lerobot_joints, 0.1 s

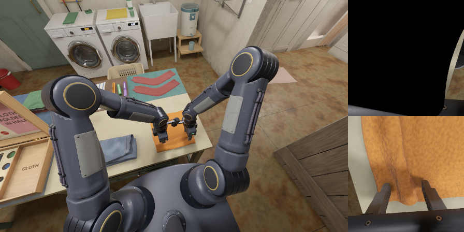R joints 5 38 4 125 -51 30 -44, 348 -199 847, -6 0 -100, 100 0 -6, 54. L joints -28 53 12 108 -42 40 -15, 354 -42 876, 0 0 -100, -100 0 0, 36. Torso joints 554. Base. Head -16 56. Camera 42 -21 1556, 54 -16 -83, -28 -96 0
{"right_j1.pos": 5.5, "right_j2.pos": 38.4, "right_j3.pos": 4.4, "right_j4.pos": 124.8, "right_j5.pos": -51.4, "right_j6.pos": 30.0, "right_j7.pos": -43.6, "right_grip.pos": 49, "left_j1.pos": -28.0, "left_j2.pos": 53.2, "left_j3.pos": 12.3, "left_j4.pos": 108.4, "left_j5.pos": -42.3, "left_j6.pos": 40.2, "left_j7.pos": -15.5, "left_grip.pos": 33, "t1.pos": 554.2, "forward.pos": 0.0, "left.pos": 0.0, "turn_left.pos": 0.0, "pan.pos": -16.2, "tilt.pos": 55.6}

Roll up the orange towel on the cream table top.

{"right_j1.pos": 5.5, "right_j2.pos": 39.6, "right_j3.pos": 3.6, "right_j4.pos": 124.6, "right_j5.pos": -52.3, "right_j6.pos": 29.0, "right_j7.pos": -43.1, "right_grip.pos": 49, "left_j1.pos": -28.0, "left_j2.pos": 53.2, "left_j3.pos": 12.3, "left_j4.pos": 108.4, "left_j5.pos": -42.3, "left_j6.pos": 40.2, "left_j7.pos": -15.5, "left_grip.pos": 33, "t1.pos": 554.2, "forward.pos": 0.0, "left.pos": 0.2, "turn_left.pos": 0.0, "pan.pos": -16.2, "tilt.pos": 55.6}
